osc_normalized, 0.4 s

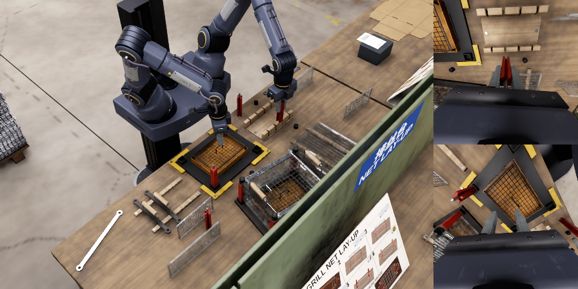R 402 -121 159, 0 1 -100, -81 58 0, 39. L 464 163 153, 0 0 -100, 13 99 0, 20. Base. Camera 1244 -926 1430, -48 46 -75, 71 70 -4

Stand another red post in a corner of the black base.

[0.171, -0.236, 0.081, 0.004, 0.005, -0.455, 0.21, 0.015, -0.588, -0.061, -0.003, -0.002, 0.121, 0.99, 0.000, 0.000, 0.000]
